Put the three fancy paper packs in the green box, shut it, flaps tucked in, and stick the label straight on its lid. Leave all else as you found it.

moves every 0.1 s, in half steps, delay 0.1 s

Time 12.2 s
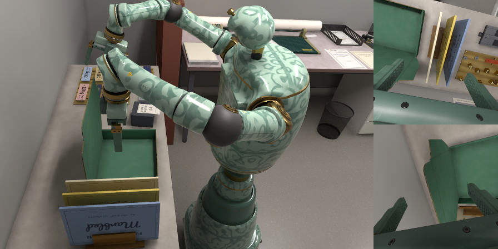C540 R437652505466594496593534511110e497610566 L469649412499600500513500401110e534606380

L498520502
L494542501500500500481
L488572500
L484594500500500500483
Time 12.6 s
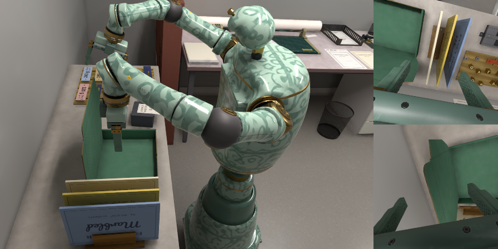C540 R437652505466594496593534511110e497610566 L468653412499600500513500401084e533609380

L484604502
L482604502500498500482
L482604502
L483600504500500502492
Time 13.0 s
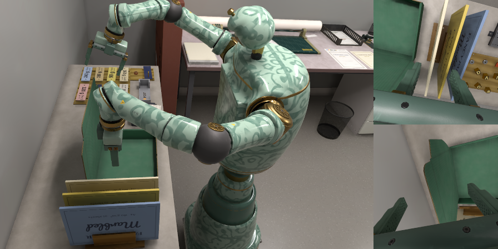C540 R436652505466594496593534511110e497610566 L464678412500600500514500401049e527623378

L488580502500500502500
L492556501
L496528501
hold
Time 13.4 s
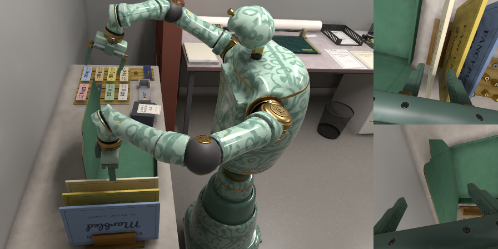C540 R436652505466594496593534511110e497610566 L461694412500600500514500401041e525630379

hold
hold
hold
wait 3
L500514498
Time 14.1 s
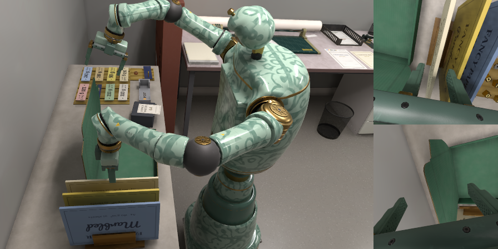C540 R436652505466594496593534511110e497610566 L461694412500600500514500401041e525630379

L500530498
L500542498
L500544500
L500534500
